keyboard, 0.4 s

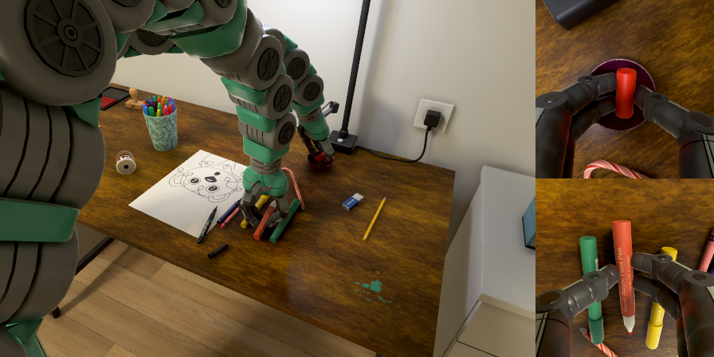R 6 572 586, 0 100 0, -93 0 37, 8, tips 0 -12 144, 12 13 145, -12 13 145. L 160 556 824, 33 92 20, 52 0 -85, 10, tips 0 15 145, 12 -13 147, -12 -13 146. Camera 598, 1 61 79, 100 -2 0

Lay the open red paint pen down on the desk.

R> f7 x8 L> d2 f6 w1 x10
